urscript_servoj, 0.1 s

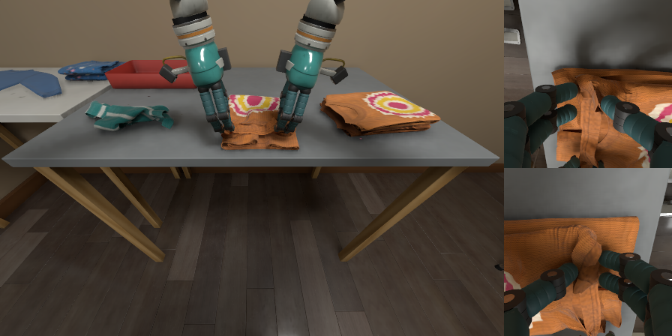R joints 80 37 -76 73 88 -69 -129, 539 -71 846, 4 19 -98, -100 0 -4, 18, tips 0 -18 146, 12 18 147, -12 18 147. L joints 79 36 -74 74 -94 71 54, 532 58 851, 3 -19 -98, 100 2 3, 21, tips 0 21 145, 12 -17 147, -12 -18 147. Torso joints 486. Base. Head 0 45. Camera 189 0 1046, 71 0 -71, 0 -100 0
servoj([1.3961, 0.6385, -1.3298, 1.2733, 1.5353, -1.2093, -2.2516]) # right
rq_move(218) # right
set_thumb([0.000, -0.018, 0.146]) # right
set_index([0.012, 0.018, 0.147]) # right
set_middle([-0.012, 0.018, 0.147]) # right
servoj([1.3830, 0.6197, -1.2866, 1.2933, -1.6390, 1.2468, 0.9471]) # left
rq_move(212) # left
set_thumb([0.000, 0.021, 0.145]) # left
set_index([0.012, -0.017, 0.147]) # left
set_middle([-0.012, -0.018, 0.147]) # left
set_torso([0.486])
set_base([0.000, 0.000, 0.0000])
set_head([-0.0014, 0.7862])

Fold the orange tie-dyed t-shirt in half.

servoj([1.3943, 0.6441, -1.3303, 1.2858, 1.5329, -1.2086, -2.2443]) # right
rq_move(239) # right
set_thumb([0.000, -0.012, 0.146]) # right
set_index([0.012, 0.012, 0.147]) # right
set_middle([-0.012, 0.012, 0.147]) # right
servoj([1.3807, 0.6260, -1.2878, 1.3101, -1.6420, 1.2458, 0.9573]) # left
rq_move(228) # left
set_thumb([0.000, 0.017, 0.145]) # left
set_index([0.012, -0.012, 0.147]) # left
set_middle([-0.012, -0.013, 0.147]) # left
